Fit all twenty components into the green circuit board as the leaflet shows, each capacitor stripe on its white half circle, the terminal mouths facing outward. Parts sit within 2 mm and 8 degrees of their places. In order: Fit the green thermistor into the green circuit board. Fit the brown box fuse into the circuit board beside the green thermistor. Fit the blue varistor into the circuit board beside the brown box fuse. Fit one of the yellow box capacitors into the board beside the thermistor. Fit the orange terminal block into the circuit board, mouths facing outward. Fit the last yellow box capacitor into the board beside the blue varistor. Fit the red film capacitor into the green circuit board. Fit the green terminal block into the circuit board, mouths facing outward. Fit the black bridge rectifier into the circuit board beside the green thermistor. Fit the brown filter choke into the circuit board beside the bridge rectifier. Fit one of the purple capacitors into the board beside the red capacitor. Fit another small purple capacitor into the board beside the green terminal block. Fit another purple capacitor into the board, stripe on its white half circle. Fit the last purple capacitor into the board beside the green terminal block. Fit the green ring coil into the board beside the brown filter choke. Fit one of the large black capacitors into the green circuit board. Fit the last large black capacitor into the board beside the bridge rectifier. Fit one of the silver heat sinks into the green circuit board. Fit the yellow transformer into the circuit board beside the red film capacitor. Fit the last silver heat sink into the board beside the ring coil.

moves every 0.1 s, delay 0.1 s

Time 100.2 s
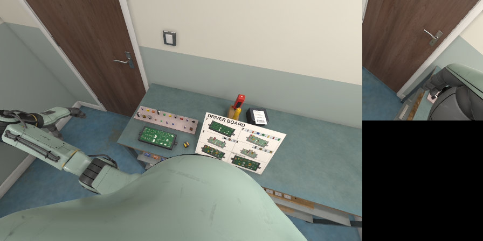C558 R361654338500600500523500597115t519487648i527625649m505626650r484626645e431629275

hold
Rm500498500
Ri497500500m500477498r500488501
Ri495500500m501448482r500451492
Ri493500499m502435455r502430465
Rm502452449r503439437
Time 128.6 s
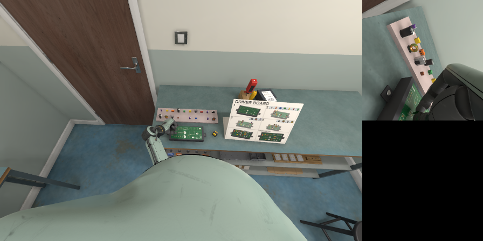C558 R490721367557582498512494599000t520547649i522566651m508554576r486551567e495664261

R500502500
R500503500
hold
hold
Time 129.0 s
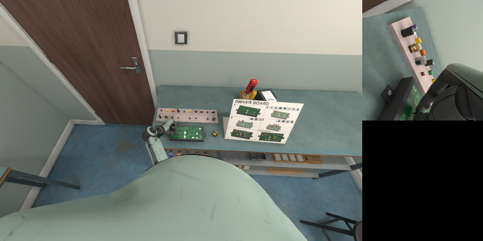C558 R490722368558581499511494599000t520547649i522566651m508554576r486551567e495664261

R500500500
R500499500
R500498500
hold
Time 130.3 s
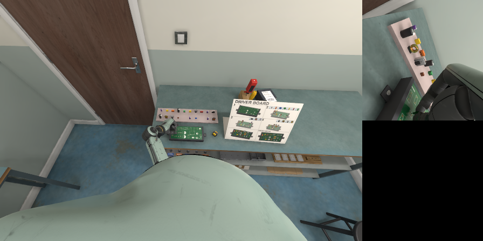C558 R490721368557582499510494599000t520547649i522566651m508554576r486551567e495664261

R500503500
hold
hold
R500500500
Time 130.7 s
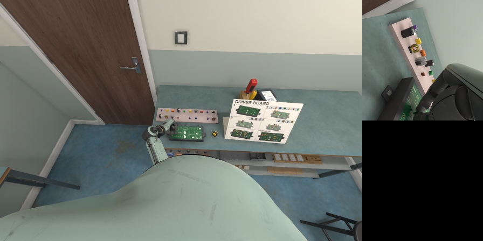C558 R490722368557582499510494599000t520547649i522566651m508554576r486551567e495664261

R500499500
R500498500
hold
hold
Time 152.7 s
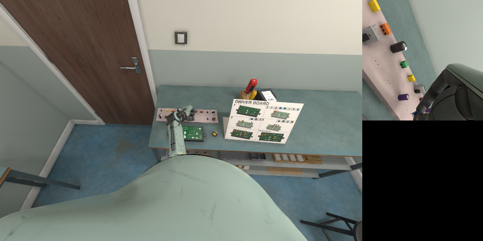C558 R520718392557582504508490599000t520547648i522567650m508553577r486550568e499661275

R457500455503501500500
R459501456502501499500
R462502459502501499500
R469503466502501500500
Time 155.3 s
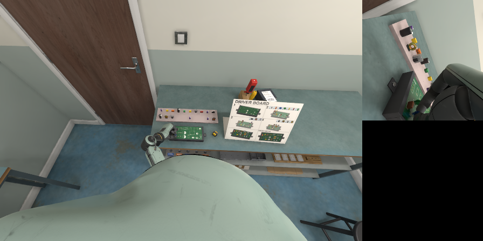C558 R490722361558581507510484598000t520547648i522567650m508553576r486552568e499665252

hold
Rt501505498i501495498
R500500499t500502499i500498499
Rt500499500i500501500
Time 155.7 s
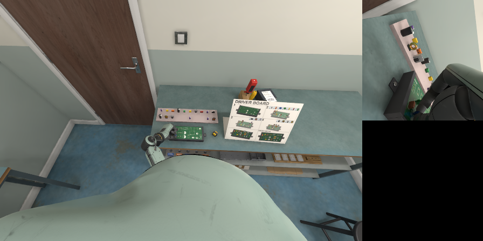C558 R490722361558581507510484598000t520547648i522567650m508553576r486552568e499665252

hold
Rt500499500i500501500
Rt500499500i500501500
Rt500498500i499502500
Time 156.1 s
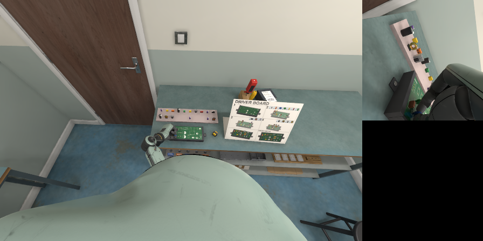C558 R490722360558581507510484598000t520545648i522568650m508553576r486552568e499665252

Rt500498500
Ri500501500
R500500499
R500498498
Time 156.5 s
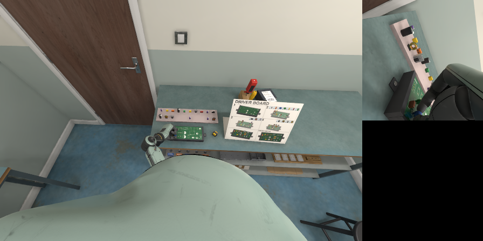C558 R490722360558581507510484598000t519544648i522570650m508553576r486552568e499665252

R500491498t500499500m500500502r500499502
R499485502500500501500t500498500i499501500r500498506
R496485517499500504500i499502500m500499508r500499506
R492488535499500507500m500499506r500499507
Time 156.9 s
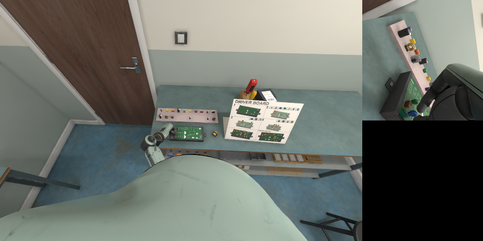C558 R490719360558581507510484598000t519542648i522570650m508553577r486551570e499666251

R489493550499500510500m500498506r500499506
R487497558498499512500m500500507r500498505
R486498560498498513500
R486498560499498513500
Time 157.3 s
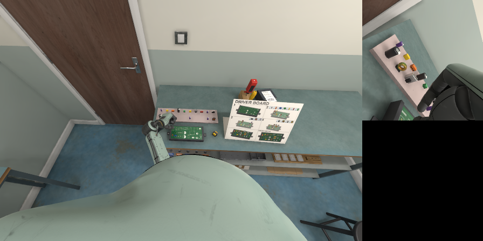C558 R485716377548588506511487599001t519541648i521572650m508551584r486549577e493662268

R487498559499499513500m500501502
R488498556500499513500
R489500549500498512500
R491503539500499509500
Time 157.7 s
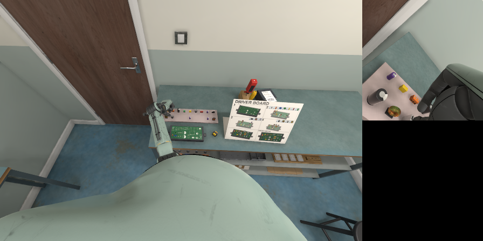C558 R478716406528596503512493599002t519541648i521572650m508553589r486548579e488652292

R494505525500499506500
R497507514501499504500
R498506506501500503500
hold
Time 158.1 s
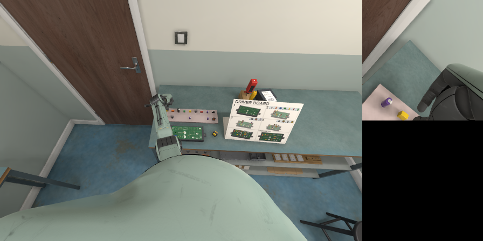C558 R475718419519598503511495599002t519541648i521572650m508553590r486548579e487643305

hold
hold
R498503500t500496500i499503500
R497506500
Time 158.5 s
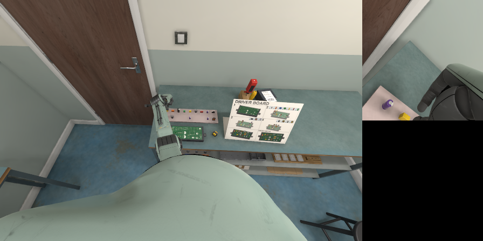C558 R475718419518598503511495599002t519541648i521572650m508553590r486548579e487643306

R497507500
R499508500
R499510500
R499512500
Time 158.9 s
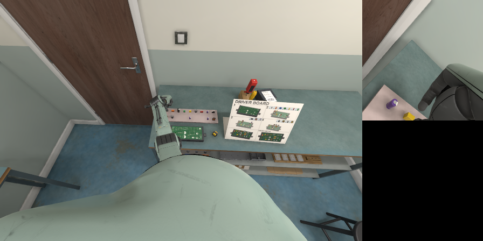C558 R474722419518598503511495599007t519538648i521574650m508553590r486548579e486642307

R499511500
R500508500
hold
R500501500
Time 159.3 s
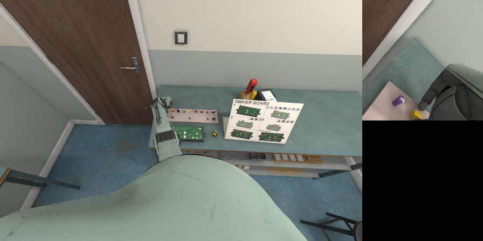C558 R473726419518598503511495599007t519538648i521574650m508553590r486548579e486640309

hold
hold
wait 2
Rt500502501i500498501
Rt500504501i500497501
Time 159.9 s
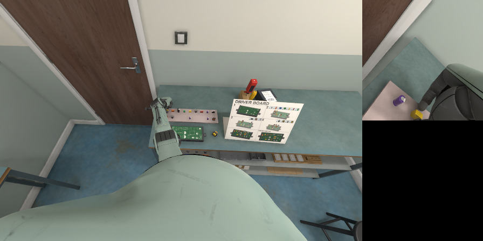C558 R473727419518598503511495599007t519538648i521574650m508553590r486548579e485640310

Ri500495500
Rt500506500i501493500
Rt500506500i501493500
Rt500506500i501494500
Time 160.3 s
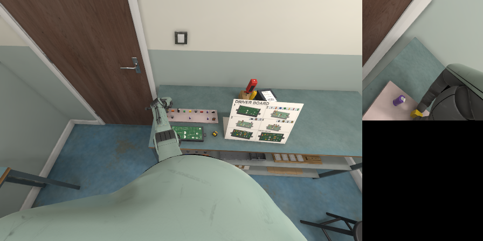C558 R473727419518598503511495599000t519542649i521570651m508553590r486548579e485640310

Rt501503499i501496499
Rt501507497i501493497m500500498r500500499
Rt501510496i501490496m500499496r500500496
hold
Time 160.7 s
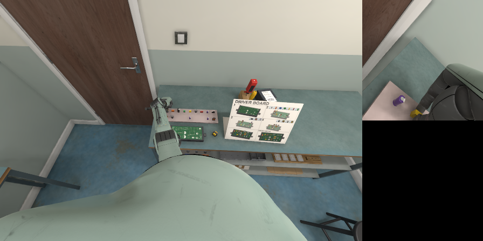C558 R473727419518598503511495599000t520543649i522567651m508553589r486548579e485640310

Rt501510497i502489497m500500496r500500496
Rm500500496r500500497
Rm500500496r500501497
Rm500500496r500501497
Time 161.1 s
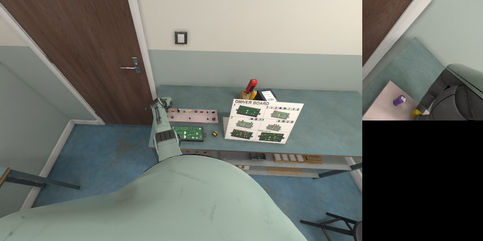C558 R473727419518598503511495599000t519544649i522567651m508552584r486548574e485640310

hold
R500496500m500500496r500501497
R500491500
R502486497500497500500m500500497r500501497
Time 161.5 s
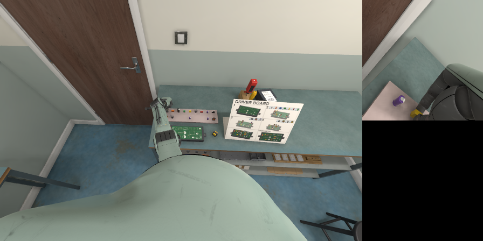C558 R473726419518598503511495599000t519544649i522567651m508552580r486550571e486640309

R503482493500493500500
R505482489500489500500m500501498r500501498
R508487484500484500500
R510492480500481500500
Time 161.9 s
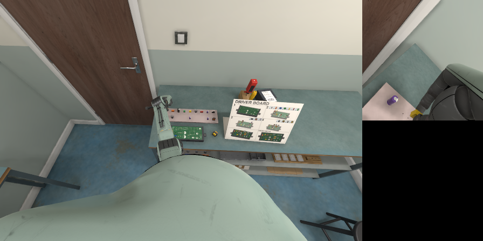C558 R474719417517598505501494600000t519544649i522567651m508553577r486551568e489647302

R510496478500479500500
R510498478500478500500
R510500478500477501500
R511501478500477501500
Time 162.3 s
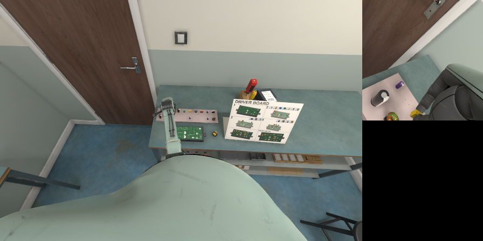C558 R478716409516598510474494596000t519544649i522567651m508553576r486551567e496655289

R511501477500477501500
R511501477500476501500
R512501476500475500500
R512501476499475500500
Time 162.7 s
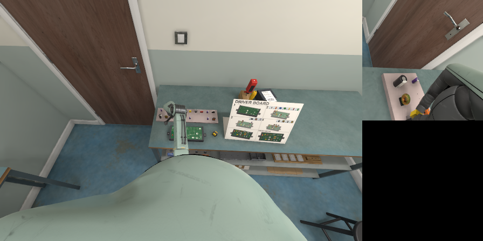C558 R482716398510598517438493578000t519544649i522567651m508553576r486551567e502659282

R512501476499474501500
R512500476499474501500
R512501476499475501500
R511502478499477501500
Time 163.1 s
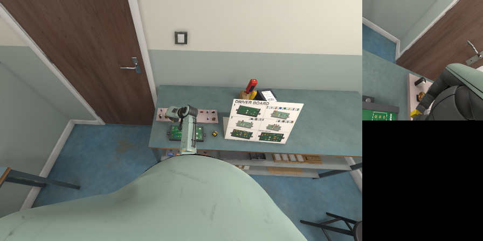C558 R487716387503598520413492549000t519544649i522567651m508553576r486551567e507659280

R510503481499479500500
R508505485499483500500
R506507489498489500500
R503508494498494500500
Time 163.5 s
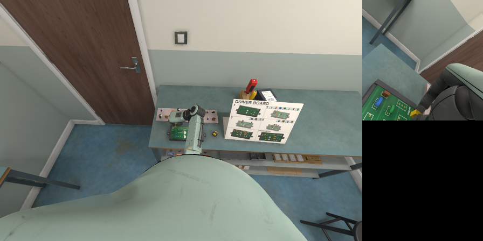C558 R491717378496598520402492519000t519544649i522567651m508553576r486551567e510658281

R501508498t502510497m500501500
hold
hold
hold
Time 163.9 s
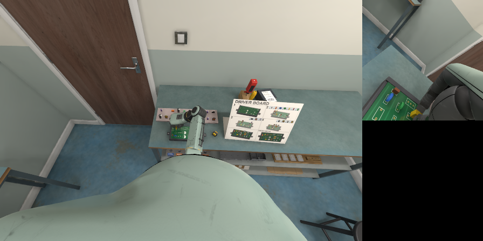C558 R492720377495598518401492514000t519544649i522567651m508554576r486551567e511658283

R500501500
R500501500500501500500
R500501500
R500501500
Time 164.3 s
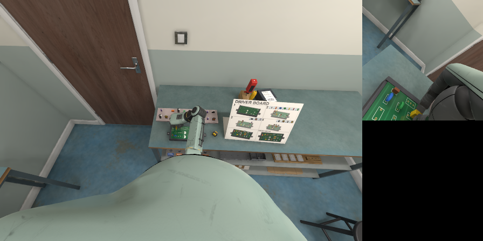C558 R492720377495598518401492515000t520544649i522567651m508554576r486551567e511658283

R500501500
R500501500
R500502500
R500503500
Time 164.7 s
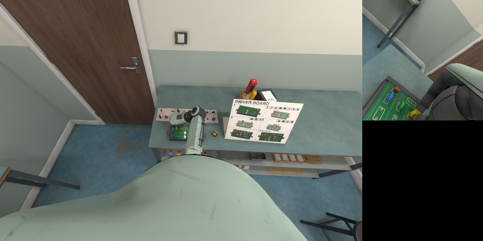C558 R492721377495598518401492515000t520544649i522567651m508554576r486551567e511658283

hold
hold
R500501500
R500499500
hold
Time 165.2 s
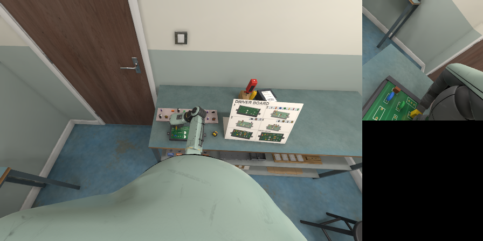C558 R492721377495598519401492515000t520544649i522567651m508554576r486551567e511658283

R500499500500501500500
hold
R500499499
hold
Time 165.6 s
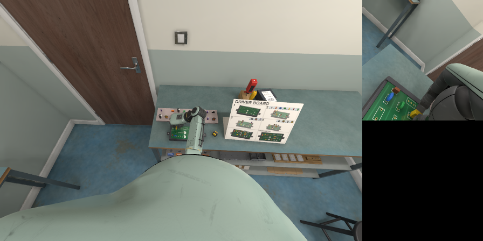C558 R492721377495598518402492516000t520544649i522567651m508554576r486551567e510658282

Rt503510497
hold
R499500500
R499500500500499499500
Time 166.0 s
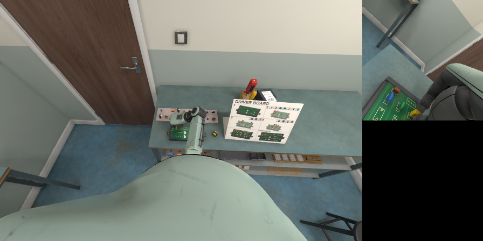C558 R492721377495598518402492516000t520544649i522567651m508554576r486551567e510658282

R499500500
hold
hold
R500501500
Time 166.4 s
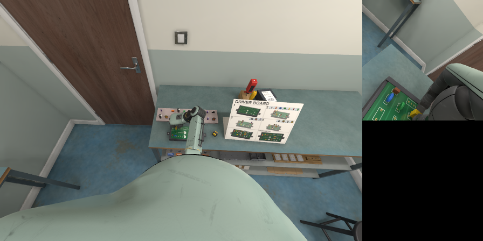C558 R492721377496598518401493515000t520544649i522567651m508554576r486551567e510658282

R500502500
R500502500
R500502500
hold
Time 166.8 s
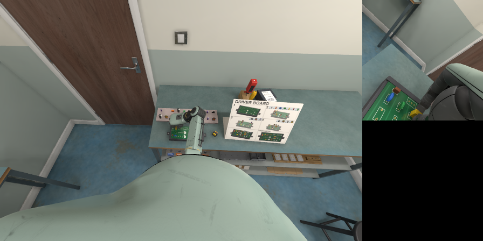C558 R492721377496598519401493515000t520544649i522567651m508554576r486551567e510658283

hold
R500500499
R500499499
R500498500
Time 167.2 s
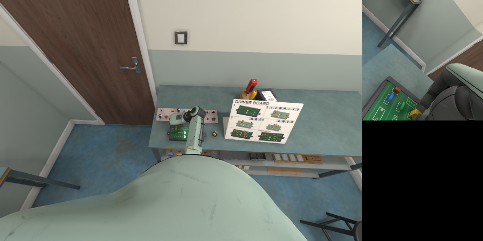C558 R492721377496598518401493515000t520544649i522567651m508554576r486551567e510658282

hold
R501499501
hold
hold
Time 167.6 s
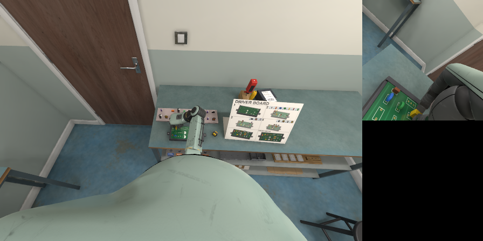C558 R492721377496598518401493515000t520544649i522567651m508554576r486551567e510658283

hold
R500500500500499501500
R500500500500498501500
hold
hold
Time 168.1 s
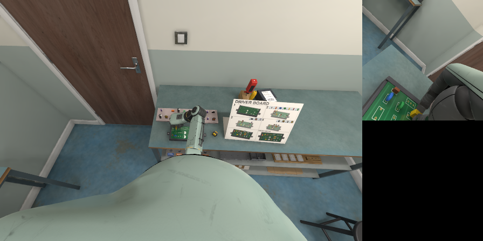C558 R492720377495598518401492513000t520544649i522567651m508554576r486551567e511658283

hold
R500501500
R500502500
R500503500
hold
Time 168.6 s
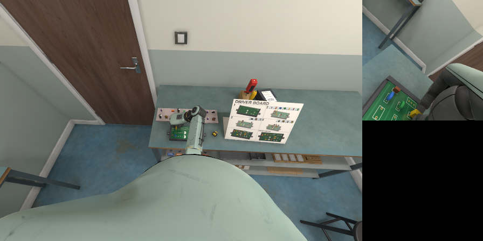C558 R492721377495598518401492513000t520544649i522567651m508554576r486551567e511658284

hold
hold
R500502500t501509498i501489496
R501503500
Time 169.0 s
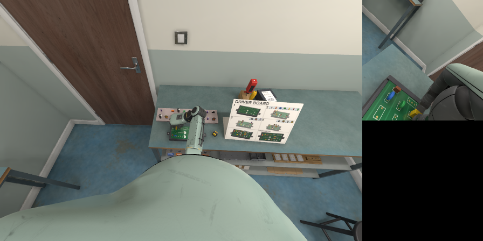C558 R492721377495598518401492513000t520544649i522567651m508554576r486551567e511658284

R501502500
hold
hold
R500501500t501505498i501495498
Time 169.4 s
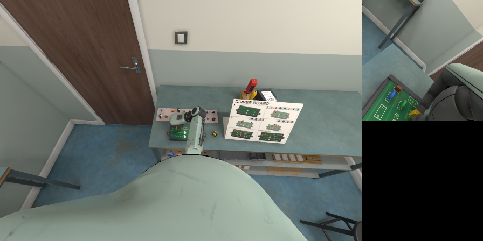C558 R492722377495598518401492513000t520543649i522566651m508554576r486551567e511657284

Rt501500500i500499500
Rt500499500i500501500
Rt500499500
Rt500498500i500500499
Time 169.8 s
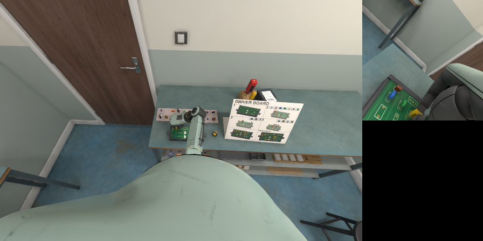C558 R492722377495598518401492513000t520543649i522568651m508554576r486551567e511657284

Ri500501500
Rt500494500i499505499m500500501r500500501
Rt500494500i499506499m500501504r500498506
Rt500494500i499504499m500498508r500499506
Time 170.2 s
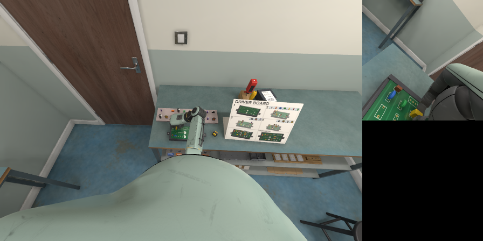C558 R492722377495598518401492513002t520541649i521571650m508554576r486551568e511658284

Ri500501500m500496507r500499506
Rm500498507r500499506
Rt500496501m499500506r500499506
R500496500
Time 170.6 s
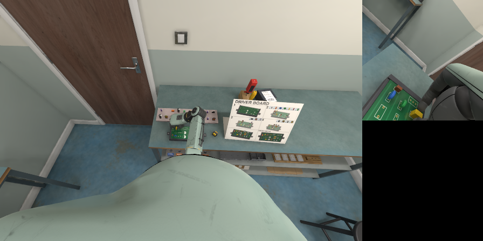C558 R492722377495598518401492513004t520539648i521573650m508551585r486549576e511657284

R500489501500501500500
R499486505500505500500t500502500
R499488510499511500500t500504500m500500501
R498492516498517500500
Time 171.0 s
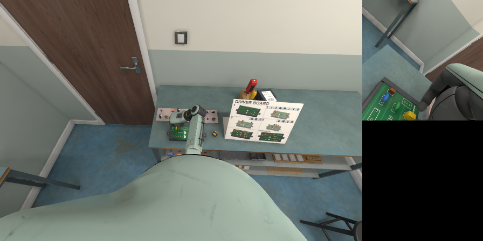C558 R492719378496598518402492517008t519536649i521573650m508552589r486549579e510658283

R497495521498521500500
R497498522498523500500
R498499522497523500500
R498500523498523500500
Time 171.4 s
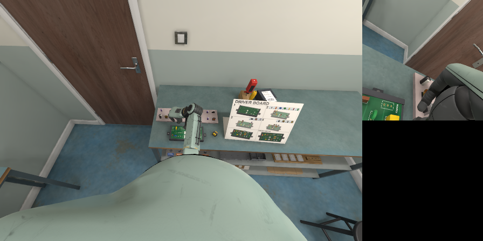C558 R491716386501599515411494546004t520540649i521573650m508552590r486549579e509658283

R498500523498524500500
R497500522498524501500
R498499523499523501500
R498499523499523501500
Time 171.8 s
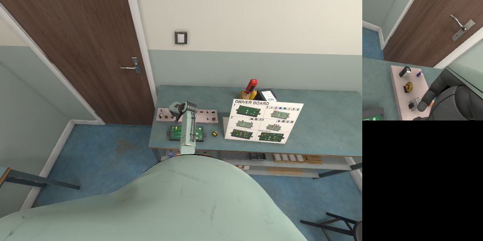C558 R490716397504600508437496577004t520540649i521573650m508552590r486549579e506657286

R498499523498524501500
R498500523499524501500
R498499523499524502500
R499500521499523502500
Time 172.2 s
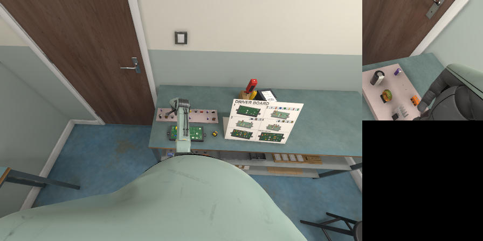C558 R489716407504600503468498595004t520540649i521573650m508552590r486549579e503654291

R499499521499522502500
R499500519499520501500
R498501516500517501500
R499503511500512501500
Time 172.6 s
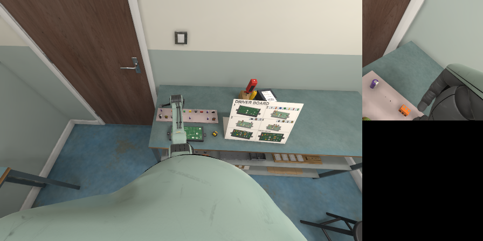C558 R489716416501600500500500600004t520540649i521573650m508552590r486549579e500649299

R499505507500507500500
R500505503500504500500
hold
hold
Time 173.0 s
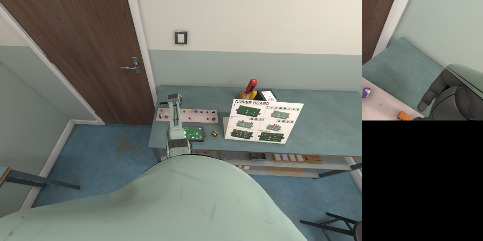C558 R488718418500600500511500599004t520540649i521573650m508552590r486549579e498646303

R500500500
hold
R498501501t500496500i499503500
R495504501
R495507501
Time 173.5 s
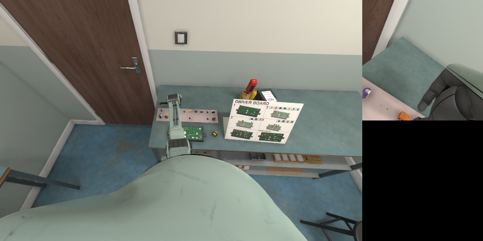C558 R488718419500600500511500599005t520539649i521573650m508552590r486549579e498646304

R497508500
R499508500
R499512500
R499513500
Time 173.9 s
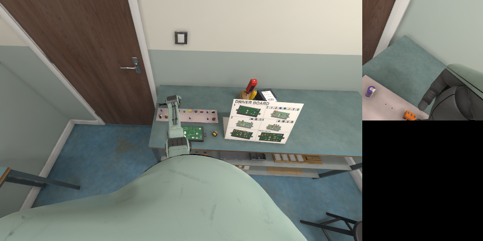C558 R487722419500600500511500599009t519536649i521575650m508552590r486549579e497645305

R499510500
R499506500
R500503499
hold
